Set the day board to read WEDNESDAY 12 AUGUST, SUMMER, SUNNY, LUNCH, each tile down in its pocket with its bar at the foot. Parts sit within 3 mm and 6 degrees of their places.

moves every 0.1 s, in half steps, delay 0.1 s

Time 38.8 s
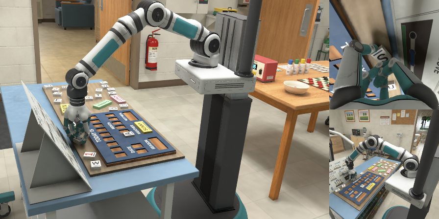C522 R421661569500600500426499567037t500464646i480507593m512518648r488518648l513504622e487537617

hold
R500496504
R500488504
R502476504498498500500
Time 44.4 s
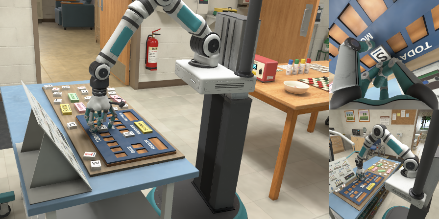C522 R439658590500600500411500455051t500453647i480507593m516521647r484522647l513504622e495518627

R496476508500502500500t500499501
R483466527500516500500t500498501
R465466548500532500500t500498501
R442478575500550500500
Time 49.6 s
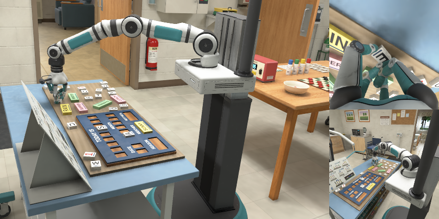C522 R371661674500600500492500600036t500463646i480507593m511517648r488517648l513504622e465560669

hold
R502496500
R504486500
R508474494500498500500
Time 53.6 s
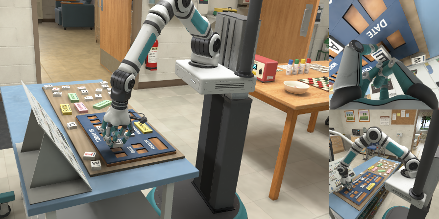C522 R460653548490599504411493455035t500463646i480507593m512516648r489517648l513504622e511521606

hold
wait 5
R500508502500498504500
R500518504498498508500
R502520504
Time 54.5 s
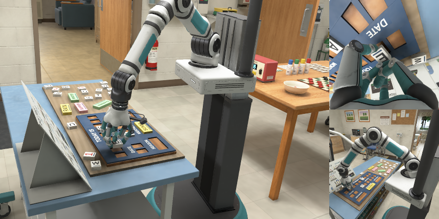C522 R460654548488599504412491454035t500463646i480507593m512516648r489517648l513504622e511521606

R502512502
R504504500
R506500500
R504500502496500494500
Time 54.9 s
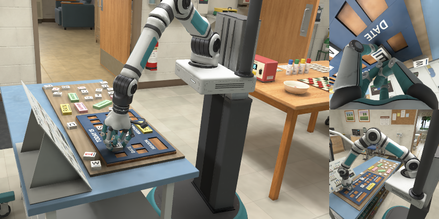C522 R460657548486599504412489454035t500463646i480507593m512516648r489517648l513504622e511522605

R498502504493500486500
R494502504495500482500
R494502502497500482500
R498502502497500488500
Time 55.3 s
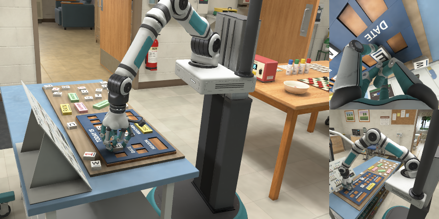C522 R460658548496600501411497454035t500463646i480507593m511516648r489516648l513504622e508523606

R500500504500500494500
R502500504500500498500t500501501m498494497r501498498
Rt500502502m498495498
Rt500504501m498496498
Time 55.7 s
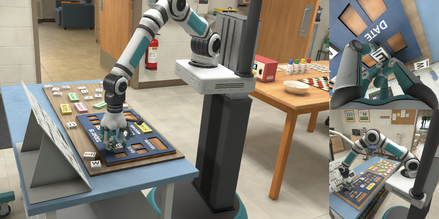C522 R460658548500600500411500454036t500461647i480507593m511515647r489516647l513504622e506525606

Rt500508500m499497499r500499499
Rt500492500m503503500r497503500
R500500502t500491499
Rt500493498m503503500r497503500
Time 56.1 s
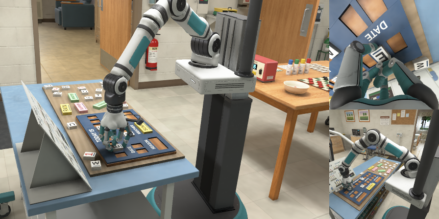C522 R460658548500600500411500454039t500459648i480507593m512517647r488517647l513504622e506525606

Rt500493498m503504500r497504500
Rt500492499r499503500
Rt500496500m502505500r500501500
Rt500500501m502505501
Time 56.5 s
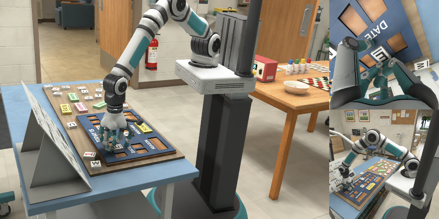C522 R460658548500600500411500454052t500448646i480507593m515520647r485521647l513504622e506525606

hold
Rm501501501
Rt500501501m499497501
Rm499496500
Rm499496500
Rm499496500
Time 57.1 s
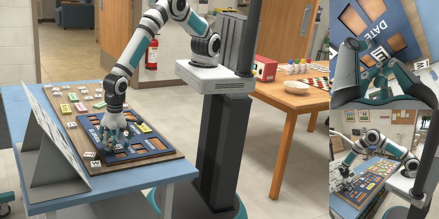C522 R460658548500600500411500454051t500451648i480507593m515521648r486521647l513504622e506525606

hold
R500486502t500500499m500499500
R498474500500496500500m500502500
R488466495500480500500m501503499
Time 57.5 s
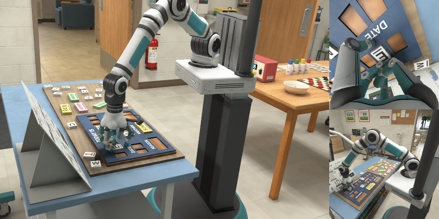C522 R460657548500600500411500454049t500451648i480507593m514517648r486521647l513504622e507524607

R475468487500460500500t500501500r499501500
R461478476500440500500t500502500m501502500
R450490471500426500500
R446498469500420500500
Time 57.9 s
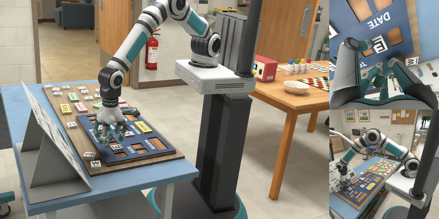C522 R455651545500600500427500432050t500452647i480507593m515520647r485521647l513504622e506525607

R448498471500422500500
R455500474498430500500
R463502478498440500500
R473514483498454502500
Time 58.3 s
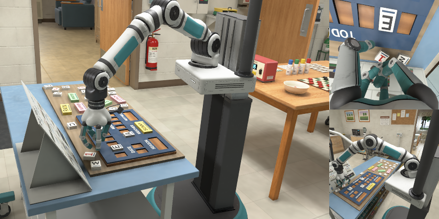C522 R444651538501600500474501404050t500453647i480507593m515521647r485522647l513504622e500535604

R481522489500468502500
R490518495500484500500
R496508498498494500500
R500502502
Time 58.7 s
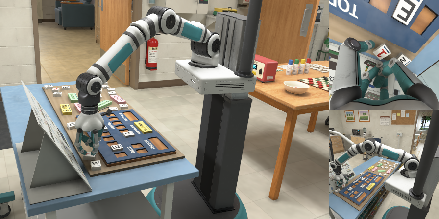C522 R439655535501600500499500400050t500453647i480507593m515521647r485522647l513504622e498542602

R500500504500498500500
hold
hold
R502498502
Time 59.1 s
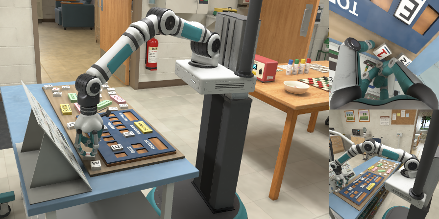C522 R439656535501600500500500400050t500453647i480507593m515521647r485522647l513504622e498543602

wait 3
R502508502500502502500
R502520502500504502500
R502524504
R500518502
